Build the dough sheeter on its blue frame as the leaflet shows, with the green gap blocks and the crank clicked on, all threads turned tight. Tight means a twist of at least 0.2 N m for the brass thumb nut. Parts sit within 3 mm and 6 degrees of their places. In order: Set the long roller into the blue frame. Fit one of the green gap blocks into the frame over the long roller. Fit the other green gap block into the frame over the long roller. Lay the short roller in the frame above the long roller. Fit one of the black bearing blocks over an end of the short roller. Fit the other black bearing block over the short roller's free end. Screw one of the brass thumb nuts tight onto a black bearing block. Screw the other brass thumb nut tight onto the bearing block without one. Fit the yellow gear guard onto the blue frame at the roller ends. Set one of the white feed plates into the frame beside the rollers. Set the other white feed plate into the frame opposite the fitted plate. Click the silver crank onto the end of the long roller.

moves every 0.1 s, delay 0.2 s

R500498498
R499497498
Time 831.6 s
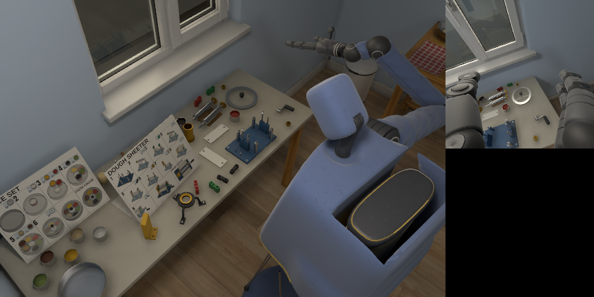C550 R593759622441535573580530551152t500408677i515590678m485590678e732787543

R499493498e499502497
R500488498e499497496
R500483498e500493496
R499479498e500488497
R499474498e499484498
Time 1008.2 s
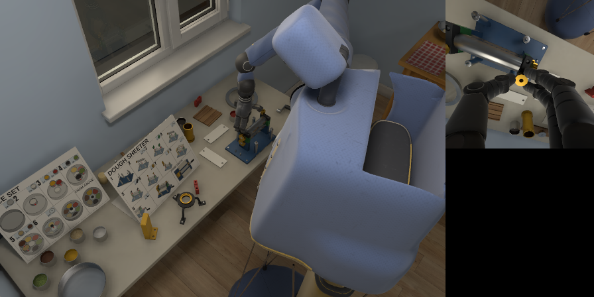C550 R528844574500600500453500412014t500481676i515517677m485518678e611698608

R501499498500546500500
R500498498500547500500t500505499i500497499m500496499
R500498498500547500500
R500499498500547501500t500506498
R500499498500547501500t500505498
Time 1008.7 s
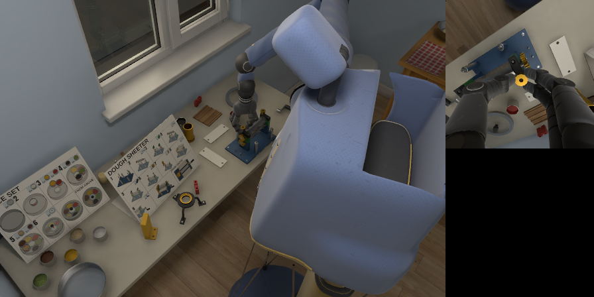C550 R528845574501600500402501482014t500481676i515517677m485518678e611698608

R500499498500547500500t500504499i500498500m500498500e499498501
R500499499500547500500t500502499i500499499
R499499499500547500500i500499500m500499500
R500499499500546501500i500501500
R500499499500536501500t500502499
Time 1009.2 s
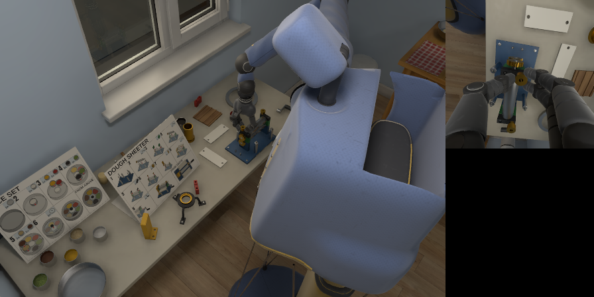C550 R528845573501600500431500572015t500480676i515517677m485517678e610698609

R500499499500518500500i500500499
Rt500502500i500499500
Rt500501500
R501498499500489500500t500499500i500501500m500502500
R501499499500471500500t500497500i500503500m500503500
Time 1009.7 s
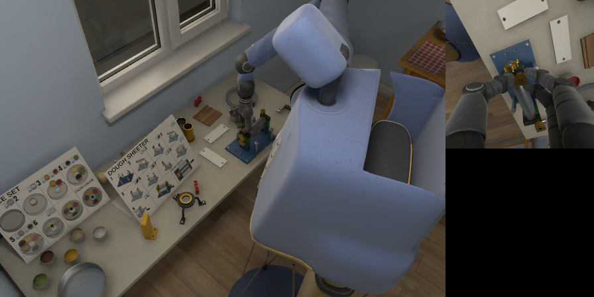C550 R528845573500600500458500591016t500479677i515518677m485517678e610698609

R502499499500458500500t500496500i500504500m500505500
R502498499500453500500i500504500
R501498499500453500500t500499500i500502500
R500499499501454500500i500501500m500503500
R500499500501453500500i500501500m500502500e499498501
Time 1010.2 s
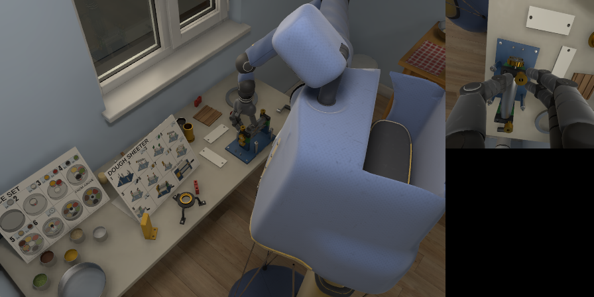C550 R528845573500600500408500539024t500475677i515522677m485522678e611698608

R501498500500453500500
R500498500500452500500
R501499499501453500500
R500498499501453500500i500501501
R500498499500453500500
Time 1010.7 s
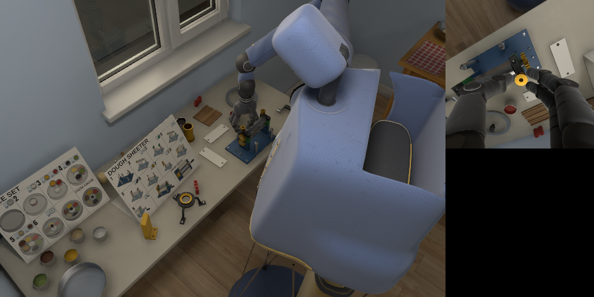C550 R528845574500600500412500453025t500475677i515523678m485524678e611698608

R500499500500453500500
R499499500501454500500
R499498499501454500500
R500498498501454500500e497498501
R500499498501453500500
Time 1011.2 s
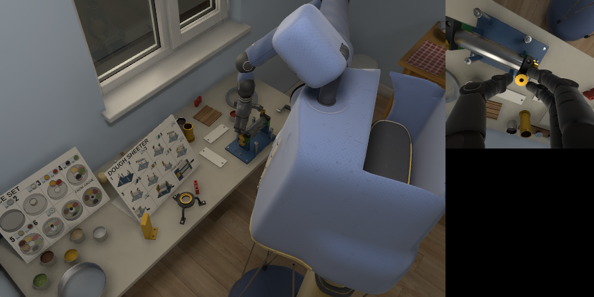C550 R527845574500600500482500402026t500475677i515524678m485524678e611698608

R499498499501448500500
R500498498500449500500
R500499498500453500500
R500499498501454500500
R500498498501453500500
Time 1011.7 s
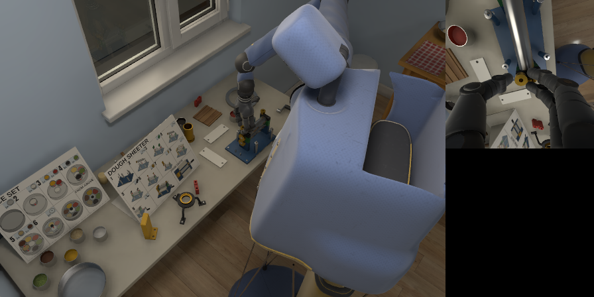C550 R527845574500600499558500419026t500475677i515524678m485524678e610698609

R500498498501453500500
R500499498501454500500
R500499498500454500500e498498501
R500498498500453500500
R500497498501449500500
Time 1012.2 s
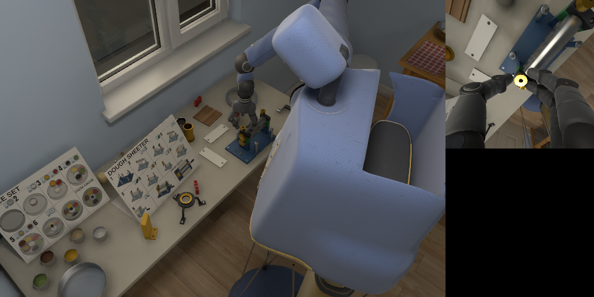C550 R527845574500600500600500499026t500475677i515524678m485524678e610698609

R502498497501450500500
R502499497500453499500
R501499498500453499500
R501499499500453500500t500505500i500494500m500495500
R502498499500454500500
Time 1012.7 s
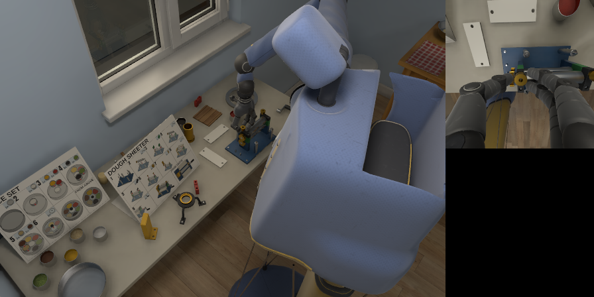C550 R527845573501600500560500580026t500475677i515524678m485524678e609698609

R502498498501457500500t500501500i500498500m500499500
R501498498501473500500t500504499i500497499m500497499
Rt500502500i500499500m500498500
R500499499t500503499i500498499m500499500
Rt500506498i500495499m500497499
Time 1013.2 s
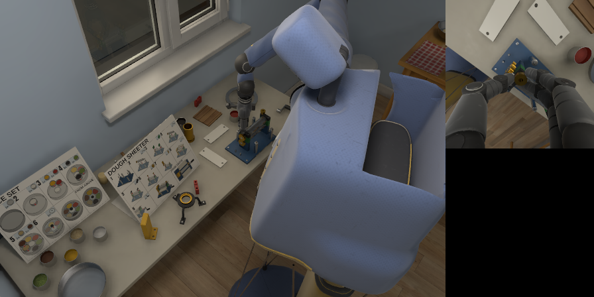C550 R527845573500600500504500600018t500479677i515519678m485519678e610698609

R501499499500503500500t500509496i500493497m500494498
R500499499500520500500t500508497i500494498m500495498
R500498499500538501500e500497500
R500498500500545501500m500497499
R500498500500546500500
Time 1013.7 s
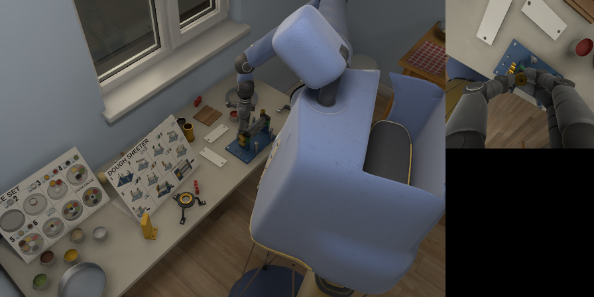C550 R527845573500600500534500594014t500480676i515517678m485517677e609698609

R500498500500546500500
R500498500500547500500
R500498500500547500500
R500498500500546500500i500497499
R501498500500546501500t500506498
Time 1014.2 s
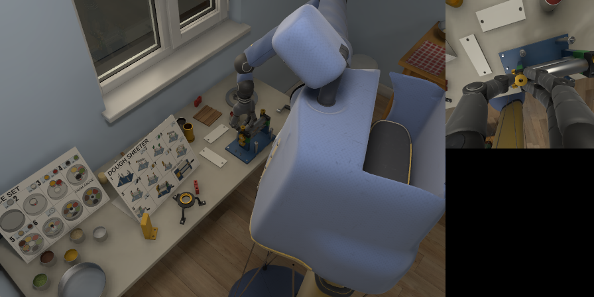C550 R527845573501600500594499533014t500480676i515517678m485517677e609698609

R501498500500547501500
R501498500500547500500m500498499
R501499500500547500500t500505498
R501498499500547500500e500498501
R501498499500546500500
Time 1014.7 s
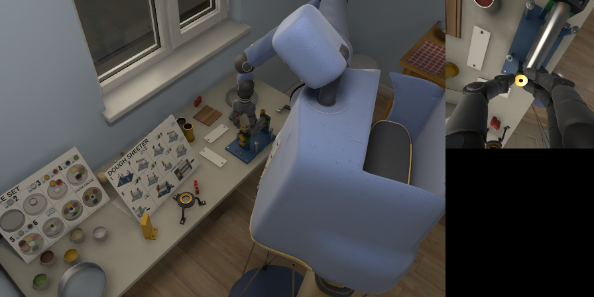C550 R527845574500600500585500447014t500481676i515517678m485518677e610698609

R501498499500548500500t500506498m500496499
R502498499500548500500i500496499
R501498499500547501500t500507498m500495499
R501498499500546501500t500506498
R501498499499546500500m500496499
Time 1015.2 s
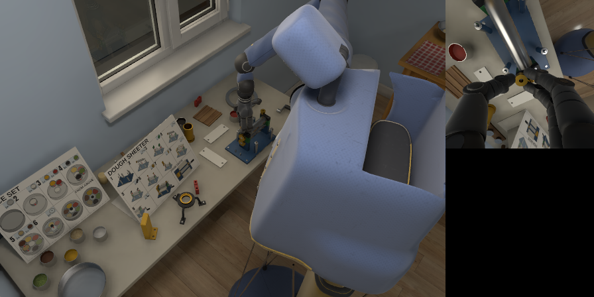C550 R527845574500600500512500401014t500481676i515517678m485518677e610698609

R501499498499546500500t500504499i500497499m500497499
R501499498500547500500t500503499m500498499
R501498498500547500500t500502499i500498499
R501499498500546500500i500499500m500499500e500498501
R501499498500546500500t500501500
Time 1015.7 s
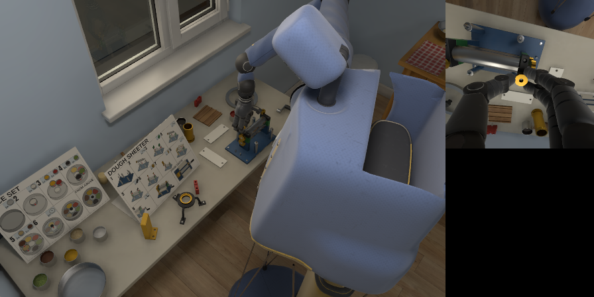C550 R528845574500600500431500428014t500481676i515517678m485518678e611698608

R500498498500547500500t500503499m500498499
R501499498500547500500i500498499
R501499498500546501500
R500498498500546501500t500502499m500499500
R500498498500547500500t500504499m500498500
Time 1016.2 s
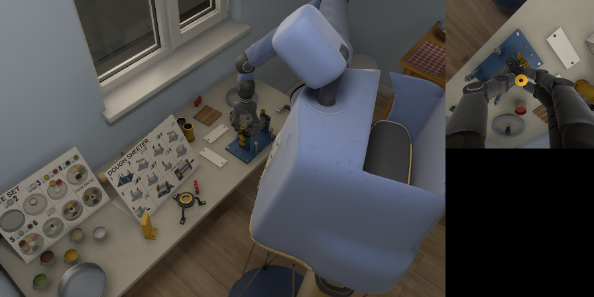C550 R528845574500600500400500500015t500481676i515517678m485518677e611698609

R500499498500547500500t500505498i500497499m500497499
R500499498500547500500i500496499
R500498499499546501500i500497499e500497500
R500498499500536501500t500504499
R500498499500522500500
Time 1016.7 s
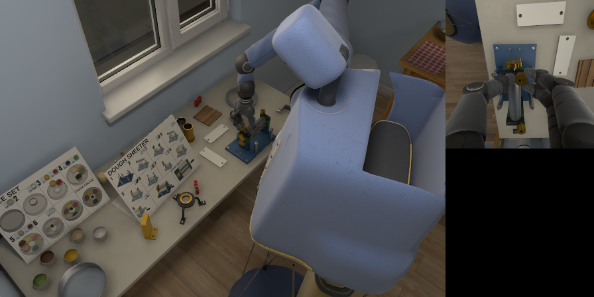C550 R528845573500600500441500581014t500481676i515517678m485517677e610698609

R500498499500507500500t500503500i500499500m500499500
Rt500501500i500501500m500501500
R501499499500490500500t500499499i500502500m500502500
R501499499500470500500t500497499i500503500m500503500
R501499500501457500500t500496499i500504500m500504500
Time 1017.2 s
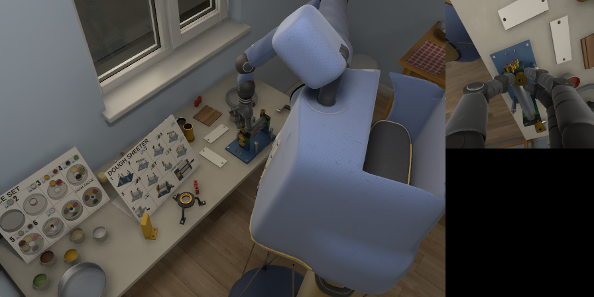C550 R528845573500600500453500588016t500480677i515518678m485518677e610698609

R501498500501454500500
R501498499500454500500
R501498499500453500500i500502500
R501499499501453500500t500499501m500501501
R501499500501454500500
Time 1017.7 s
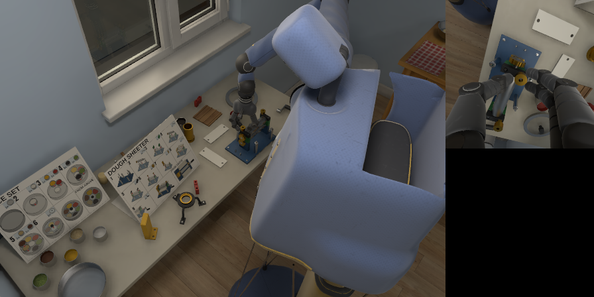C550 R528845574500600500402500521024t500476676i515522678m485522677e611698608

R500498500500454500500i500501500m500501501
R500498500500453499500m500501500
R500499499501453500500
R500499499501453500500e499497502
R500498499501454500500
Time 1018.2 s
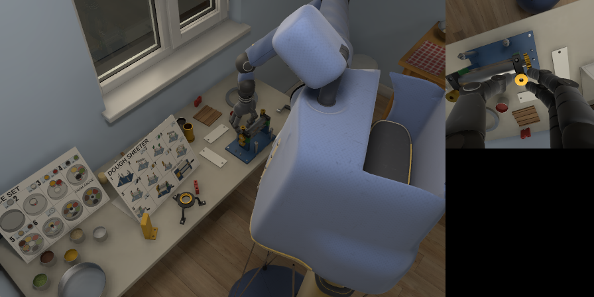C550 R528845574500600500422500437026t500475677i515523678m485523678e611698608

R499498499501449500500
R500499499500451500500
R500499499500453499500
R499498499501453500500
R499498499501453500500
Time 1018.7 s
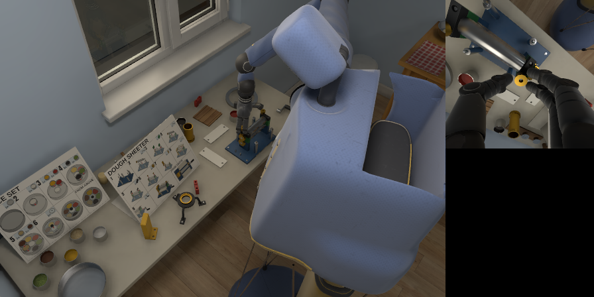C550 R528845574500600500500500400026t500475677i515523678m485524678e610698609

R500498498501454500500
R500499498500454500500
R500499498500453500500
R500498498501453500500e498498501
R500498498501454500500
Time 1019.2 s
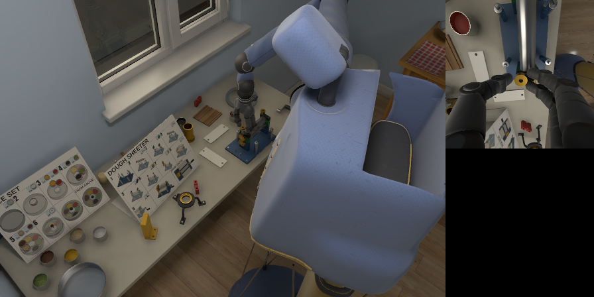C550 R527845574500600500578500437026t500475677i515523678m485524678e610698609

R499498498500450500500
R501499497500452500500
R501499498501454500500
R501498498501453500500
R501498498500453500500
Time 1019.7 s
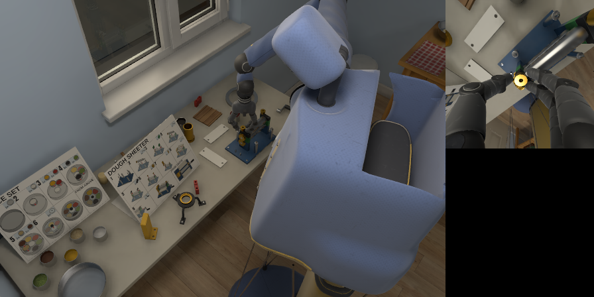C550 R527845574500600500598500521026t500475677i515523678m485524678e609698609

R501498498500454500500
R501499498501454500500
R501499498501453500500t500505500i500495500m500495500e499497501
R501498498500453500500
R501498499500457500500t500502500i500499500m500499500
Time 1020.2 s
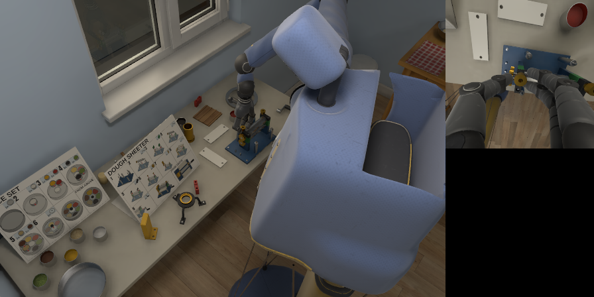C550 R527845573500600500544500590025t500476677i515523678m485523678e609698609

R502499498500474500500t500505499i500497499m500497499
R501498499500491500500t500510497i500493498m500493498
Rt500515494i500489496m500489496
hold
R500498499500504500500t500516493i500489496m500489496
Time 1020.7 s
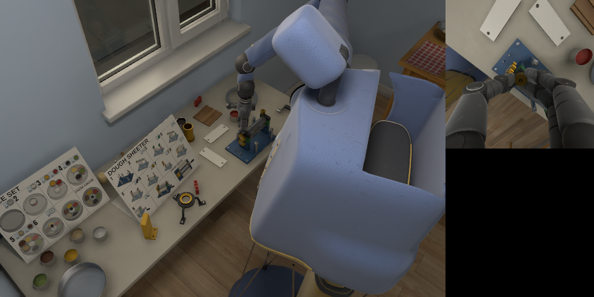C550 R527845573500600500504500600015t500480677i515518677m485518677e610697609

R500498499500520500500t500524489i500483494m500484494
R500498499500537500500t500526488i500481493m500482493
R500498500500545500500
R500498500500547500500t500525488
R500498500500547500500
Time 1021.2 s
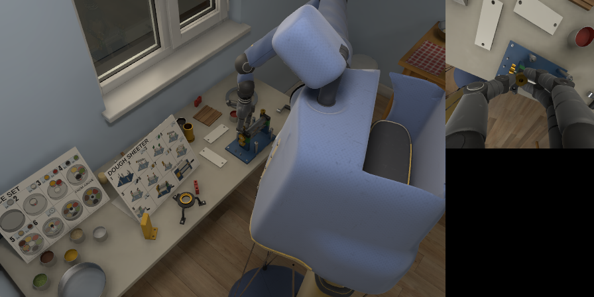C550 R527845573500600500549500587012t500482676i515516677m485515677e609698609

R500498500500546500500
R500498500500546500500
R501498500500547500500
R501498500500546500500e500497501
R501498500500546500500
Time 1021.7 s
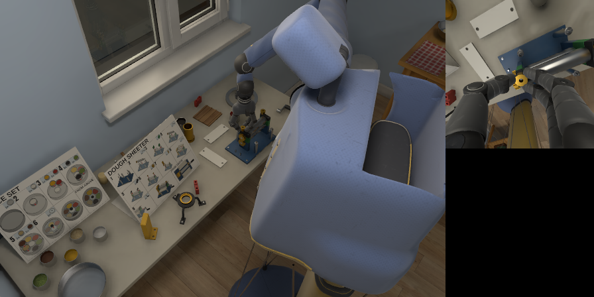C550 R527845573500600500598500517012t500482676i515516677m485515677e609698609

R501498500500548500500
R502498500500547500500
R502498500500546500500
R502498500500546501500
R502498499500546501500
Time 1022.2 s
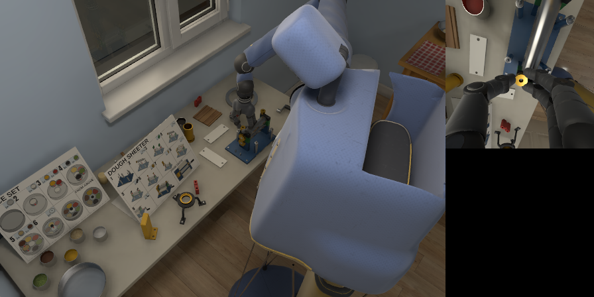C550 R527845574501600500576499435011t500482676i515516677m485516677e609698609

R502498499500546500500
R502498499500546500500
R502498499500546500500
R502498499500546500500
R502498498500546500500e501498501
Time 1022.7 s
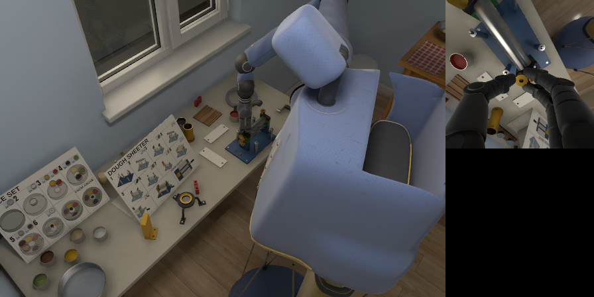C550 R527845574500600500498500400011t500482676i515516677m485516677e610698609

R501498498500546501500
R501498498500546501500
R501498498500543500500
R501498498500527500500
hold
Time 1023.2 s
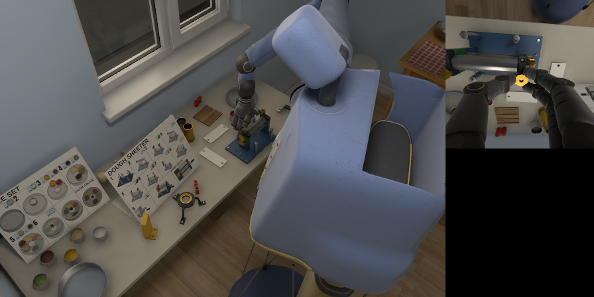C550 R528845574500600500423500436011t500482676i515516677m485516677e611698609

R500498499500501500500
hold
R500498499500503500500
R500498498500519500500
R500498498500536500500i500481492
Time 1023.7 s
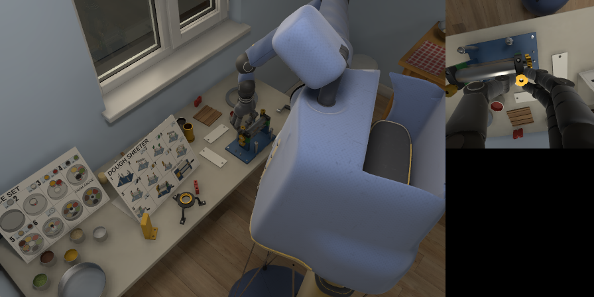C550 R528845574500600500417500444011t500482676i515516677m485516677e611698608

R500498498500532500500
R500498499500515500500
R500498499
hold
R500498499501500500500
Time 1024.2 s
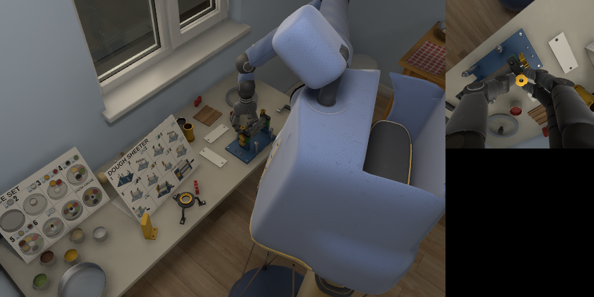C550 R528845574500600499402500482011t500482676i515516677m485516677e611698608

R500498499501512500500
R500498498500531500500
R500498498500537500500
R500498499500522500500
R500498499500507500500e500497501
